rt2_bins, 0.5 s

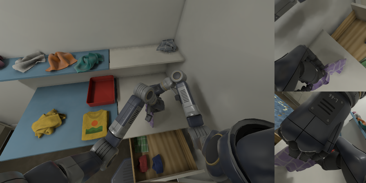R 463 -162 971, 7 14 -99, 0 99 14, 0, tips 19 44 123, 20 59 124, 8 53 126, -13 50 121, -27 52 109. L 386 -166 971, 19 17 -97, 12 97 19, 0, tips 13 -33 124, 17 -47 124, 4 -46 126, -12 -47 122, -27 -49 109. Base. Head -10 52. Camera 113 -20 1549, 60 -10 -79, -17 -98 0

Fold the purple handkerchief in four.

0 127 128 128 128 128 128 255 128 128 128 128 128 128 128 128 128 128 128 128 128 128 128 128 128 128 128 128 128 255 128 128 128 128 128 128 128 128 128 128 128 128 128 128 128 128 128 128 128 128
